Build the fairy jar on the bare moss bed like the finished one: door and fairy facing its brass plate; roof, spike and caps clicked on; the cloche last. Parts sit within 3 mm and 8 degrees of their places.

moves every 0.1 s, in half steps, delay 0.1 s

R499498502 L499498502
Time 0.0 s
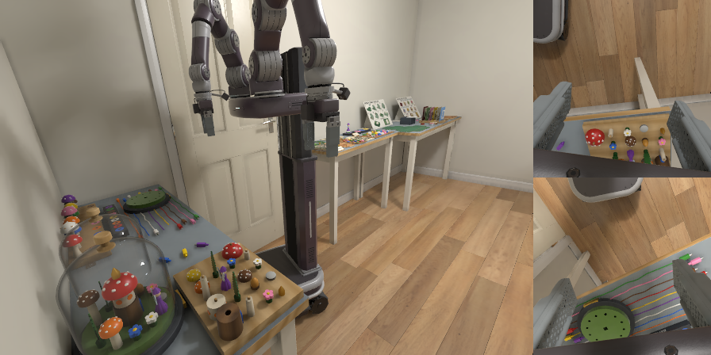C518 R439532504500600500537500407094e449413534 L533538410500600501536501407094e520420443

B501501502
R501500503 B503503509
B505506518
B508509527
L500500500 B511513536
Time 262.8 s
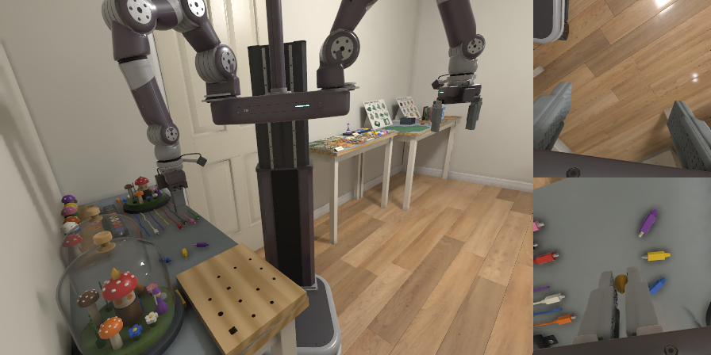C518 R428576418501600499555499417013e426449414 L645538447499600500600501491094e610421450

R420488583
R420486583
R422486584
R422486584
R424486585
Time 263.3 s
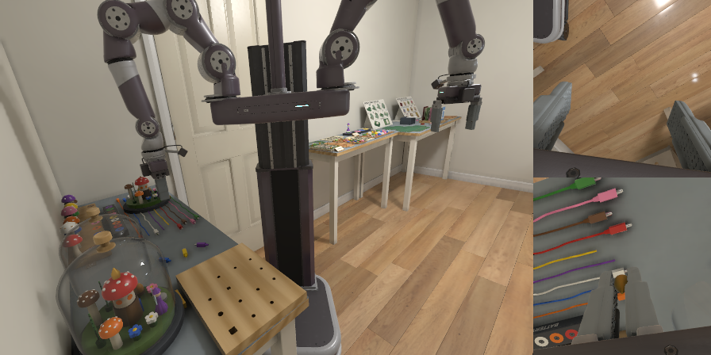C518 R407573440501600499555499417013e407446439 L645538447499600500600501491094e610420450

R425486583
R425486583502500501500
R429488576
R435488571
R443488561
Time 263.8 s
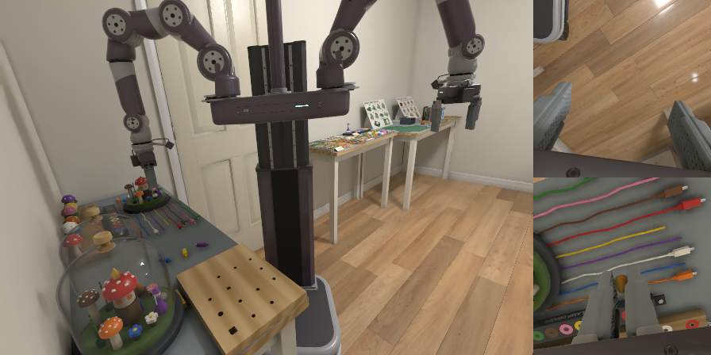C518 R389569461500600500555500417013e398443461 L645538447499600500600501491094e610420450

R454490550
R466492542
R472494539
R470494538
R459492550
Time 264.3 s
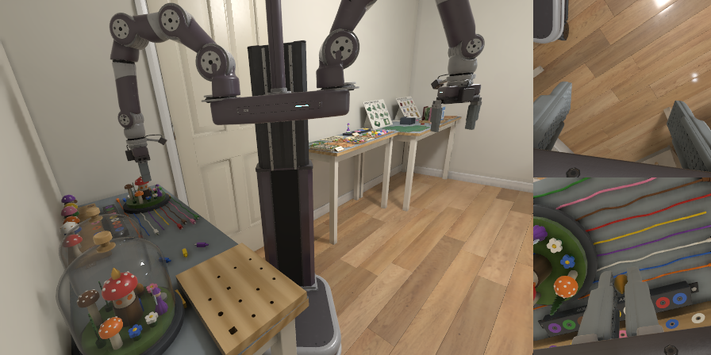C518 R378567474500600499555499417013e397442472 L645538447499600500600501491094e610420450

R444488571
R437488583
R437488583
R445494572
R455502560
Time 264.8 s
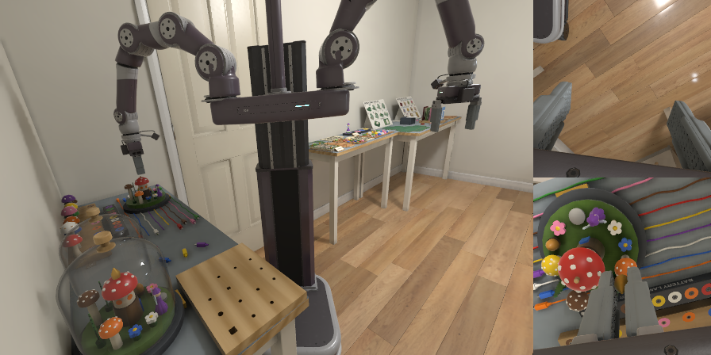C518 R363565493501600499555499417013e395446483 L645538447499600500600501491094e610420450

R467510543
R479518527
R488514512
R495506504
hold
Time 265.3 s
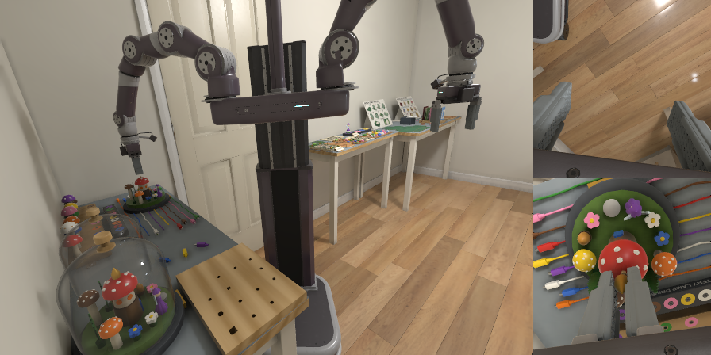C518 R356568502500600499555499417013e394453489 L645538447499600500600501491094e610420450

hold
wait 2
R502498497
R501500494
R501500494
hold
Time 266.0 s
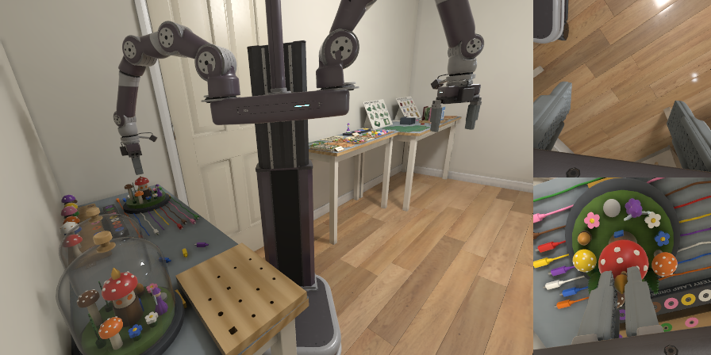C518 R356568501500600500555500417013e393453489 L645538447499600500600501491094e610420450

hold
R501506498
R501514498
R501516498
R499512497
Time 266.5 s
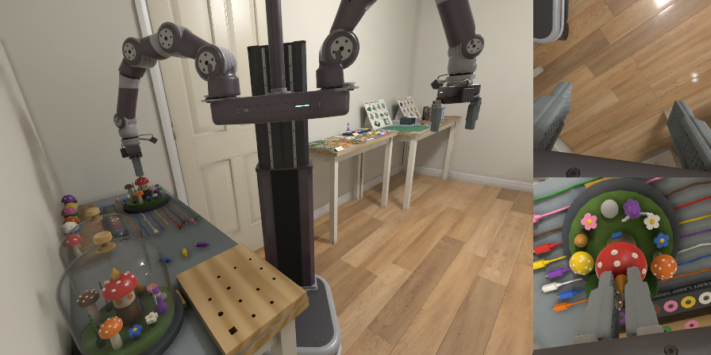C518 R356570501500600499555499417013e393454489 L645538447499600500600501491094e610420450

hold
hold
hold
R501504498
R500508500
R501510498
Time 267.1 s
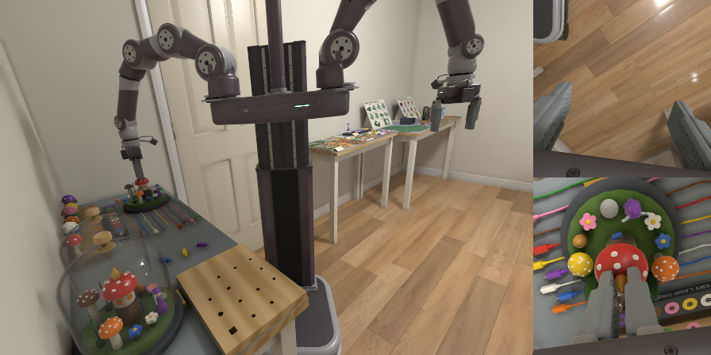C518 R356572501500600500555500417013e393456489 L645538447499600500600501491094e610420450

R501512498
hold
hold
R501504498
R501498498
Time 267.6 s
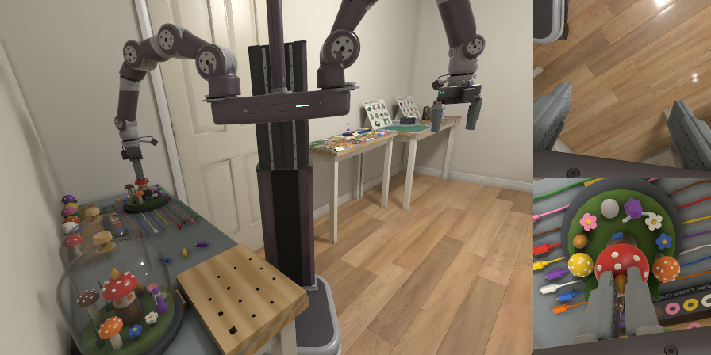C518 R356572501500600500555500417013e393457489 L645538447499600500600501491094e610421450

R501492498
R501486498
hold
hold
hold
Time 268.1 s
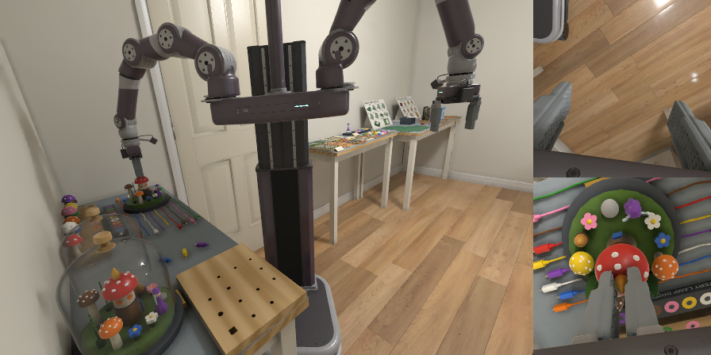C518 R356570501500600500555499417013e393455489 L645538447499600500600501491094e610420450

hold
R499504497
R501510498500500500510
R501508498500500500508
hold
hold
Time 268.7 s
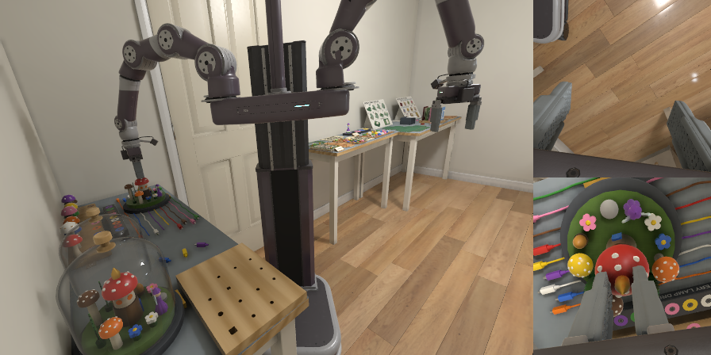C518 R356572501500600499555499417021e393456489 L645538447499600500600501491094e610420450

R501494498
R501478498
R502460497
R503442490
R507434481
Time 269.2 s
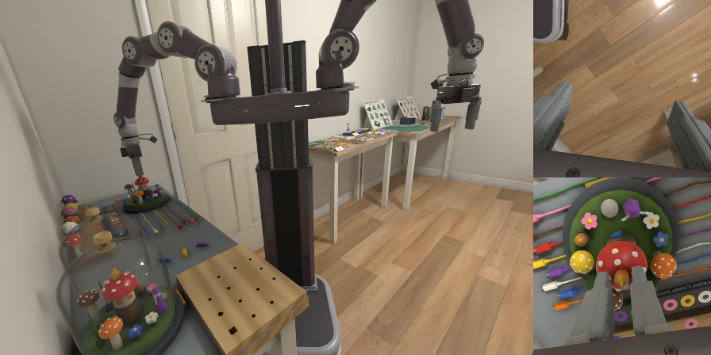C518 R356568501500600499555500417021e394452489 L645538447499600500600501491094e610420450

R512444461500502500500
R518460439500504500500
R525476415500506500500
R530484399498506499500
R533488394499506497500
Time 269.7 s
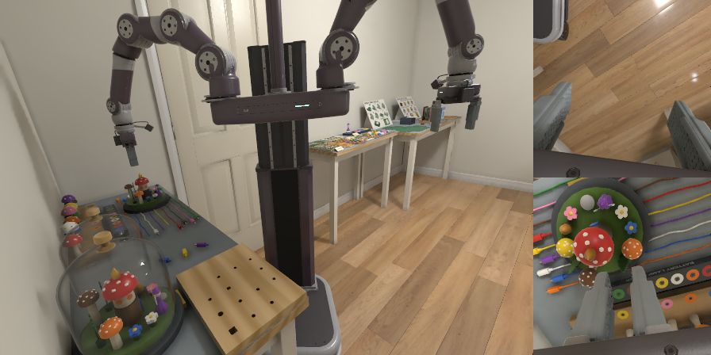C518 R360555488499600500553500415021e397439480 L645538447499600500600501491094e610420450

R534488392499506497525
R533488389500508500500
R533490389500508500500
R532490391498506499500
R534490392498506499500
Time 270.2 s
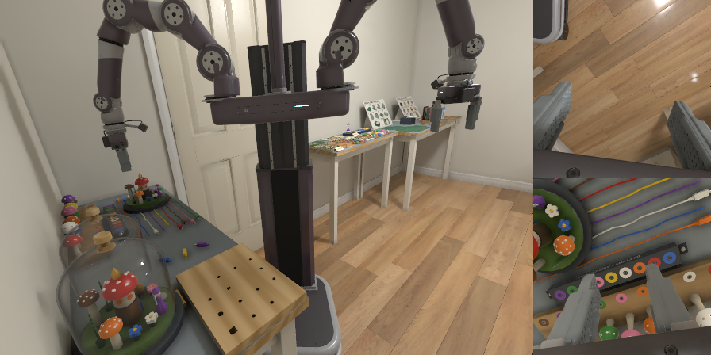C518 R369552460500600501548501412046e400432462 L645538447499600500600501491094e610420450

R535488390498506499500
R532488391497506501500
R532490391498506499500
R532490391498508499500
R533488389498508499500
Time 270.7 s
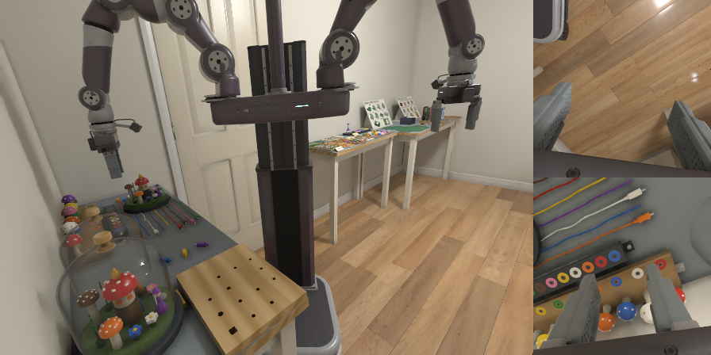C518 R379549432500600501543501410046e407429443 L645538447499600500600501491094e610420450

R531488388498506499500
R530490390498506499500
R532492391496506500500
R532494396496506500500
R529496401498506499500
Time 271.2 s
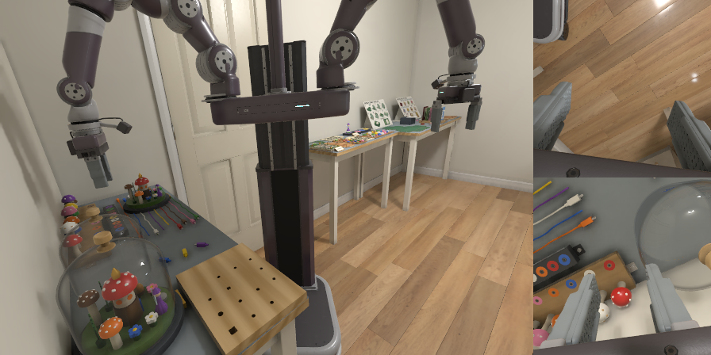C518 R388546403499600501537501407046e415429426 L645538447499600500600501491094e610420450

R525502415498506499500
R519504430498504499500
R515506448498504499500
R511506462
R505504480
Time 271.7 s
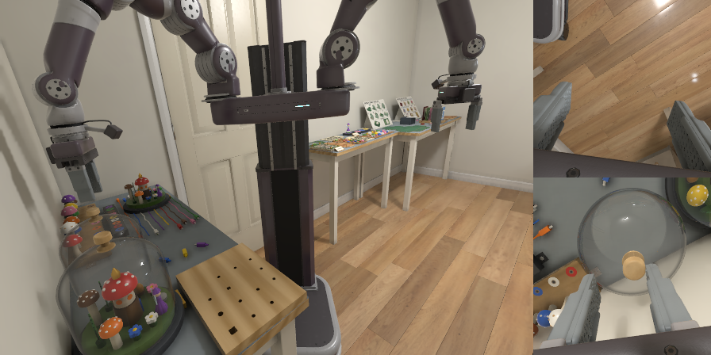C518 R394547383500600501532501405046e420433415 L645538447499600500600501491094e610420450

hold
hold
hold
hold
hold
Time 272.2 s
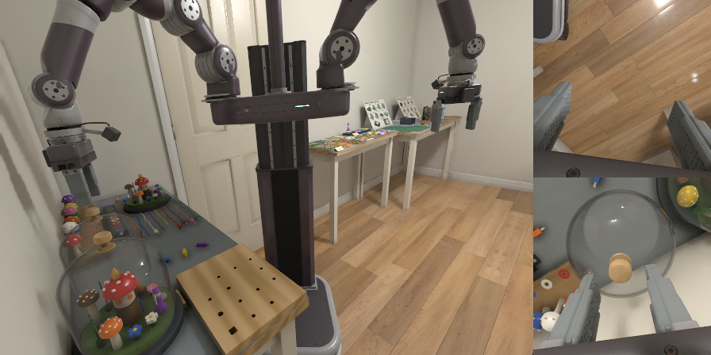C518 R395547380500600500532500405046e421434413 L645538447499600500600501491094e610420450

R500500504
R499500506
hold
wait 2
R493514500
R488530500
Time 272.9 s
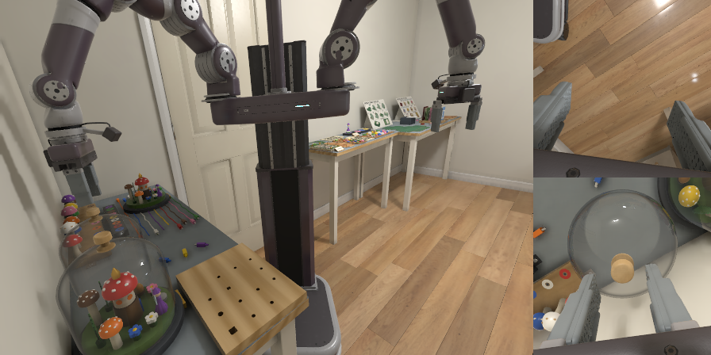C518 R395548381500600500532500405046e421434413 L645538447499600500600501491094e610420450

R491542499
R496544500
R498536499
R499524502
R501510503
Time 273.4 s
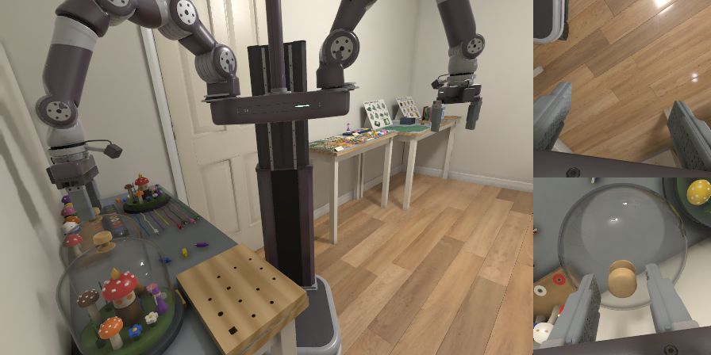C518 R393558380500600501532500405046e418442411 L645538447499600500600501491094e610420450

R501502503
hold
R500498500500500500460
R500498500500500500460
R499498502500500500460
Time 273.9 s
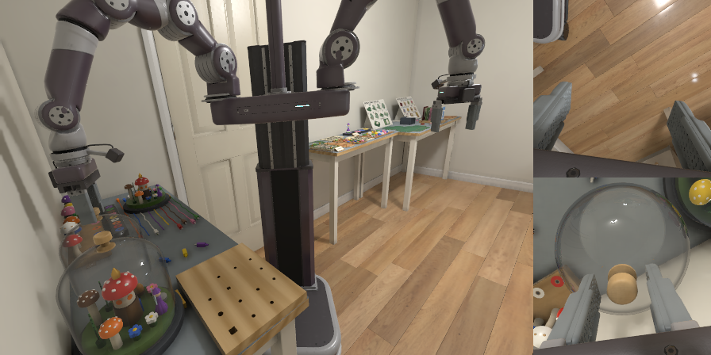C518 R394559380500600500532500405046e417443410 L645538447499600500600501491094e610420450

hold
hold
R499500502500500500475
hold
hold
hold
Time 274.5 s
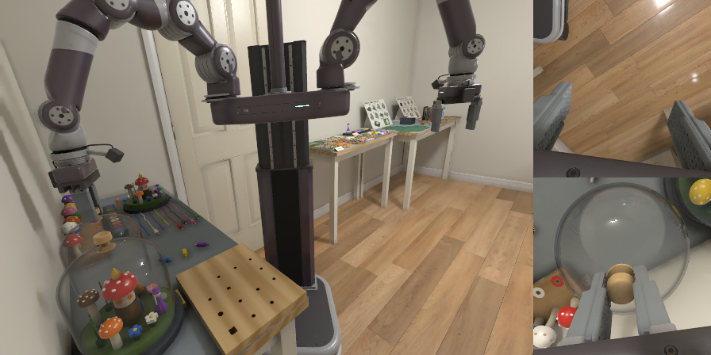C518 R394559381500600501532501405025e417443410 L645538447499600500600501491094e610420450

hold
R498480508
R495458516
R492432525
R491412534
R490396541
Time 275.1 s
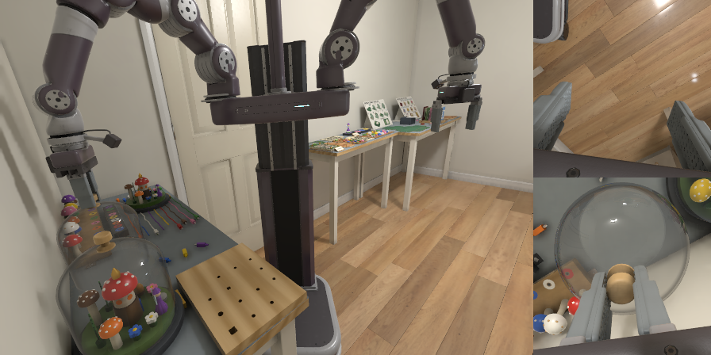C518 R392549384500600500532500405025e418437414 L645538447499600500600501491094e610420450

R488394544
R485402552
R483412560
R477436575
R472458590
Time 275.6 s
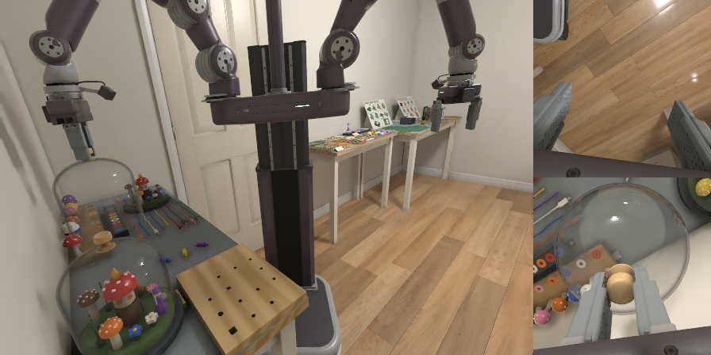C518 R388524398500600500532500405025e423417428 L645538447499600500600501491094e610420450

R468474604
R467482611
R468484613
R468484613
R467484611
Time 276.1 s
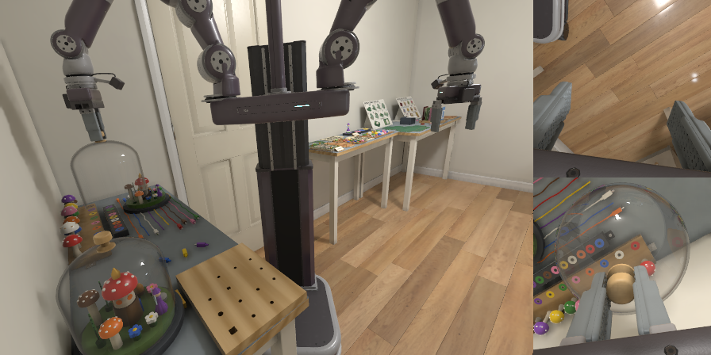C518 R380518425500600499532499405025e423411444 L645538447499600500600501491094e610420450

R467484611
R466484612
R466484612
R468484613
R469484612
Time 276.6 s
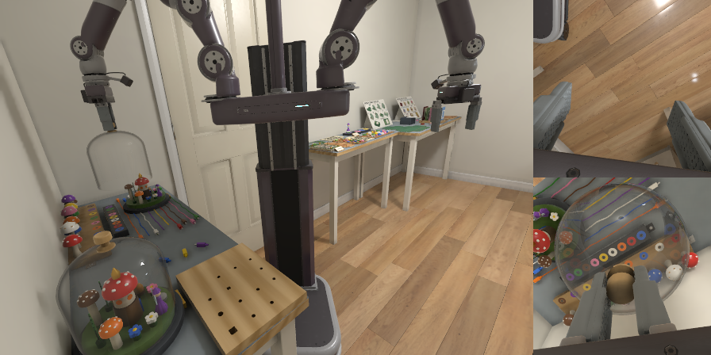C518 R371515455500600499532499405025e420409459 L645538447499600500600501491094e610420450

R467484611501500503500
R467484611
R467484611
R467484606
R471490597
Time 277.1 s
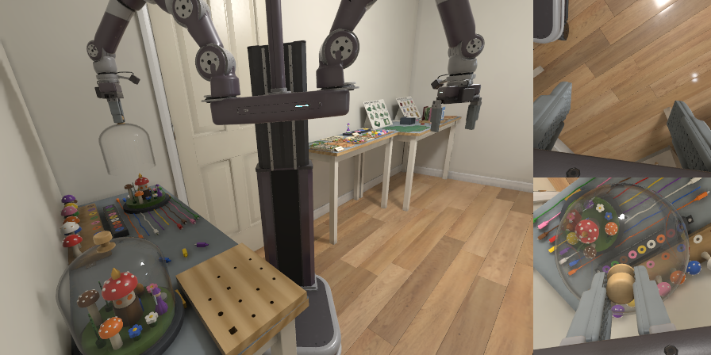C518 R362511484500600499532499405025e417411472 L645538447499600500600501491094e610420450

R474500582
R482520561
R487538541
R492556521
R496562507
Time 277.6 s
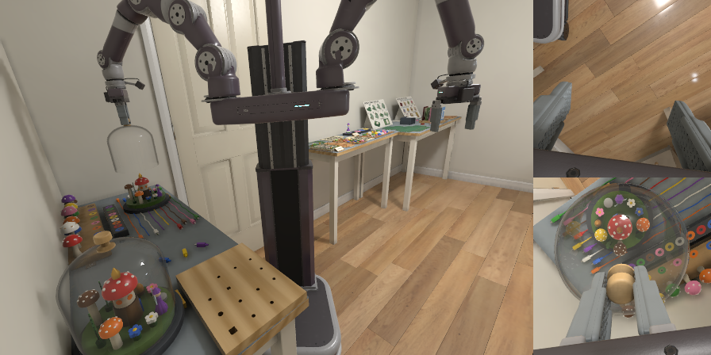C518 R356516501499600499532500405025e411418482 L645538447499600500600501491094e610420450

R500554500
R501538498
R501518498
hold
hold
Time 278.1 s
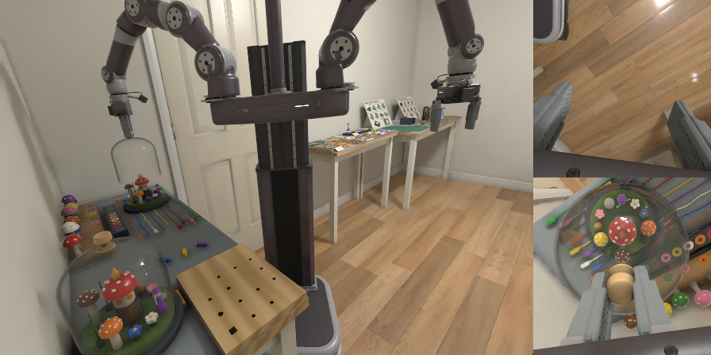C518 R356528501499600499532500405025e406424484 L645538447499600500600501491094e610420450

hold
hold
hold
R503496495
hold
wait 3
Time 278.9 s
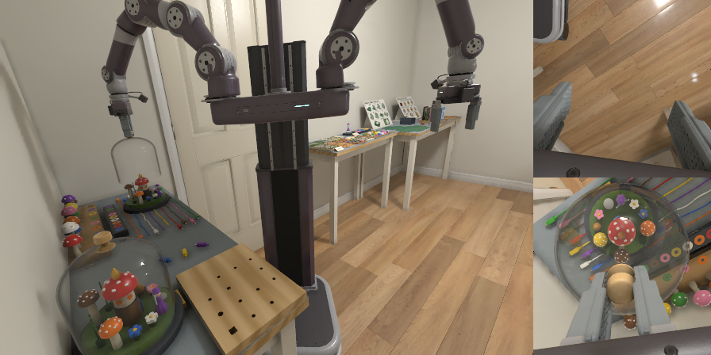C518 R356527501499600499532500405025e406424484 L645538447499600500600501491094e610420450

R499516497503500499500
R499534497504500500500
R499550497504500500500
R499558497
R499558497
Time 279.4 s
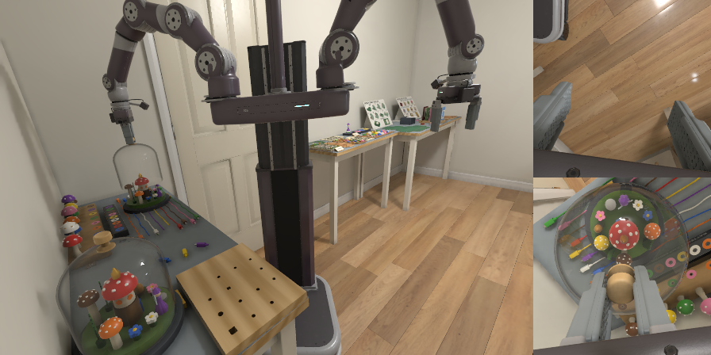C518 R356536501499600502532502405025e404428484 L645538447499600500600501491094e610420450

R501552498
R501540498
R502528497
R502512497
hold
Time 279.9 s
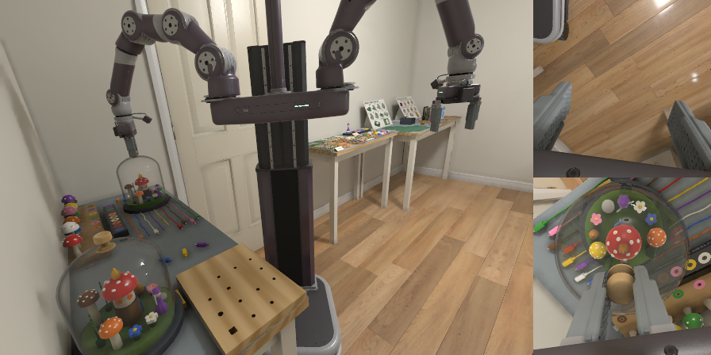C518 R356548501499600502532502405025e399437486 L645538447499600500600501491094e610420450

hold
R501504498
R501512498
R501514498
R498510499
hold
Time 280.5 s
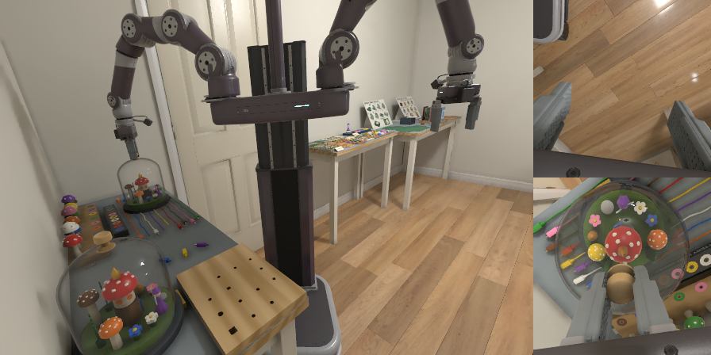C518 R356551501499600502532502405025e398439486 L645538447499600500600501491094e610420450

hold
hold
R501502498
R501508498
R501512498
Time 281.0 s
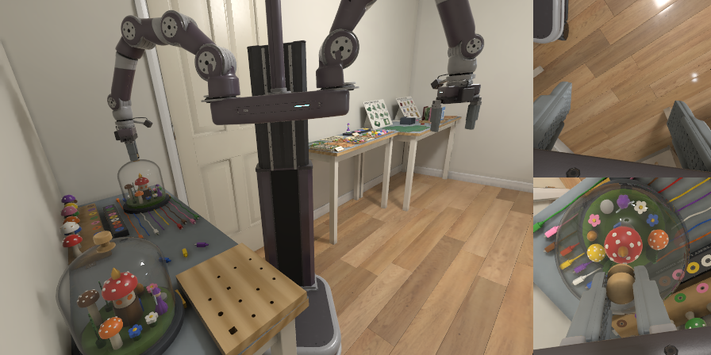C518 R356552501499600502532502405025e398440486 L645538447499600500600501491094e610420450

R501510498500500500520
R501506498
hold
hold
R501494498
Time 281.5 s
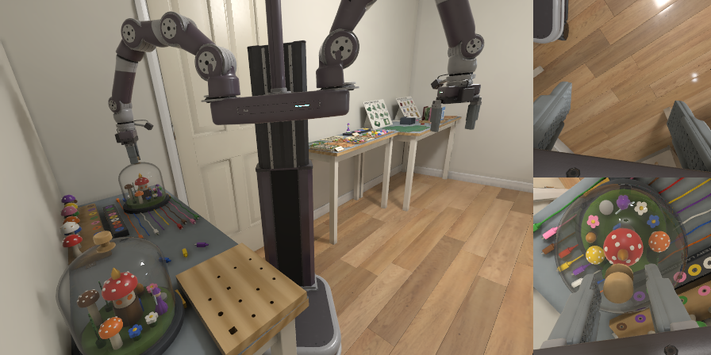C518 R356554501499600502532502405045e397442487 L645538447499600500600501491094e610420450

R501478498
R504460500500500500540
R513446505500500500540
R524440514500500500535
R545452529
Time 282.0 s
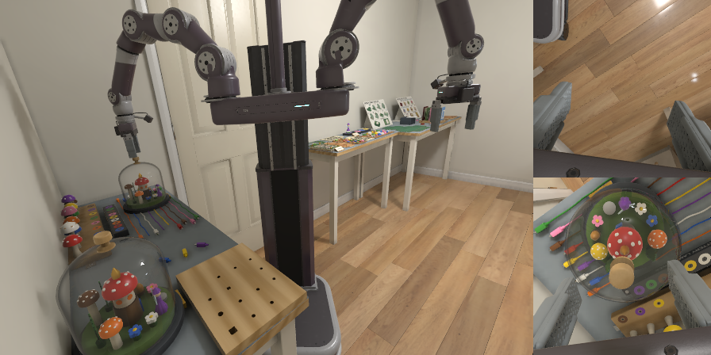C518 R357545502499600502532502405094e400436486 L645538447500600500600501491094e610420450

R566466546
R577474555
R579480554
R573484550
R562488541
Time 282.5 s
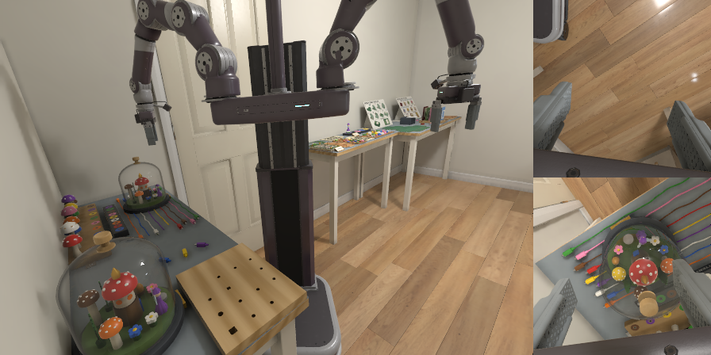C518 R375537515498600502532502405094e412425492 L645538447499600500600501491094e610420450

R545490529
R533494519
R517496510
hold
hold
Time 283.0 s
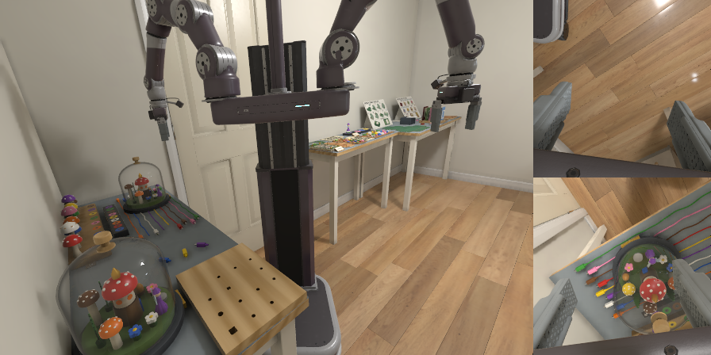C518 R384535522499600502532502405094e418422497 L645538447499600500600501491094e610420450

hold
hold
hold
R498500499
hold
hold
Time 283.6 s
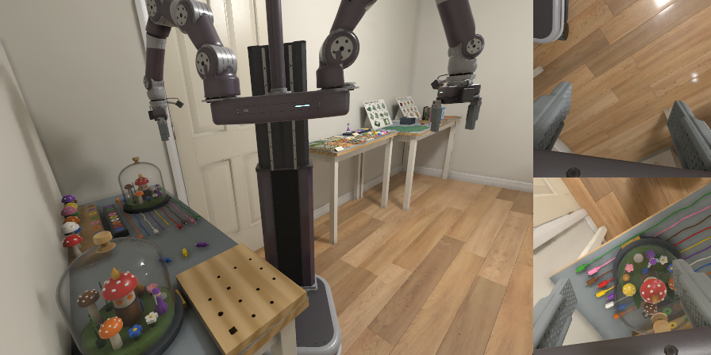C518 R384536522499600502532502405094e418422497 L645538447499600500600501491094e610420450

hold
hold
hold
hold
hold
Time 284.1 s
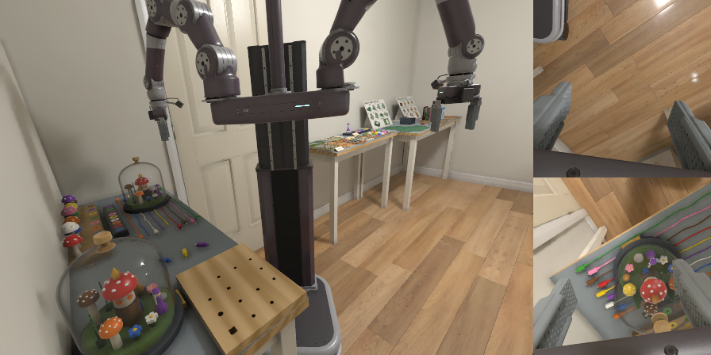C518 R384536522499600502532502405094e418422497 L645538447499600500600501491094e610420450

hold
hold
hold
hold
hold
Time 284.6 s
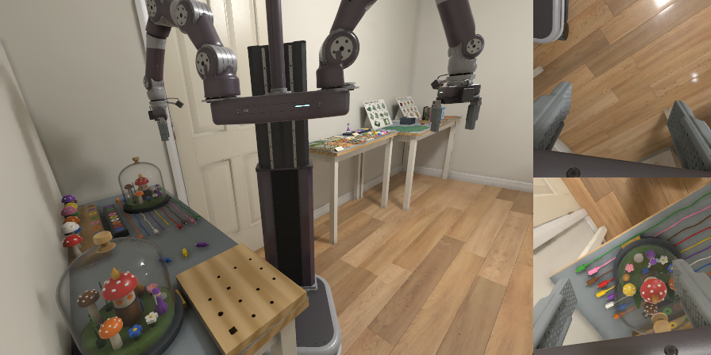C518 R384536522499600502532502405094e418422497 L645538447499600500600501491094e610420450

done
